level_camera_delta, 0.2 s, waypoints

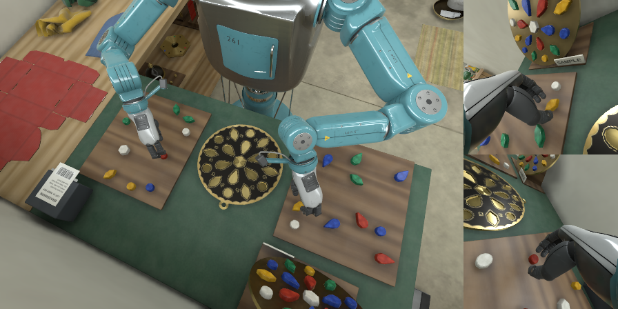R -272 674 329, 0 100 1, 21 1 -98, 33, tips 15 22 124, 21 71 125, 4 71 125. L 138 674 149, 0 100 1, -45 -1 89, 30, tips 15 -24 124, 21 -69 125, 4 -70 125. Base. Camera 732, -7 92 39, 100 7 0

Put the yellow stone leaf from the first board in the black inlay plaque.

R499505484499489500499i500500500m500500500 L500507491500494500501t500501500i500499500m500499500 B500500500
